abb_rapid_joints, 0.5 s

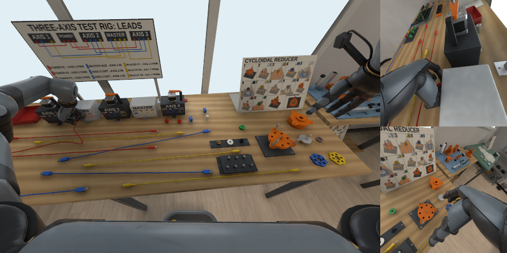R joints 65 125 -55 117 -84 84 -98, 415 -401 286, -1 25 -97, 41 -88 -23, 96, tips 17 -13 122, 29 106 123, 6 107 125, -18 107 121. L joints 72 69 -102 37 -86 70 -67, 587 617 33, 24 -8 -97, 53 -83 20, 0, tips 13 -39 106, 25 -57 109, 6 -45 64, -14 -42 56. Torso joints 650. Base. Camera 122 2 559, 63 0 -78, 1 -100 0
T_ROB_R: MoveAbsJ [64.8,124.6,-54.5,117.1,-83.9,83.7,-97.7], vmax, fine, tool0;
T_ROB_R: g_MoveTo 96.0;
T_ROB_R: Set_thumb [16.9,-12.7,121.9];
T_ROB_R: Set_index [29.1,106.0,123.5];
T_ROB_R: Set_middle [5.6,107.0,124.6];
T_ROB_R: Set_ring [-18.0,106.8,121.1];
T_ROB_L: MoveAbsJ [71.5,68.6,-101.7,36.9,-86.4,70.1,-67.0], vmax, fine, tool0;
T_ROB_L: g_MoveTo 0.0;
T_ROB_L: Set_thumb [12.6,-39.3,105.5];
T_ROB_L: Set_index [24.8,-56.7,108.8];
T_ROB_L: Set_middle [5.6,-44.9,63.6];
T_ROB_L: Set_ring [-13.5,-42.4,56.1];
Set_torso [650.2];
Set_base [0.0,0.0,0.0];

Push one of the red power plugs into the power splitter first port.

T_ROB_R: MoveAbsJ [64.8,124.4,-54.5,116.9,-84.0,83.8,-97.7], vmax, fine, tool0;
T_ROB_L: MoveAbsJ [71.3,68.7,-101.3,36.3,-86.0,69.5,-68.3], vmax, fine, tool0;
T_ROB_L: Set_thumb [12.2,-37.2,105.6];
T_ROB_L: Set_index [24.8,-57.8,108.9];
T_ROB_L: Set_middle [5.6,-44.9,63.5];
T_ROB_L: Set_ring [-13.5,-42.4,56.0];
Set_base [0.3,0.0,-0.2];
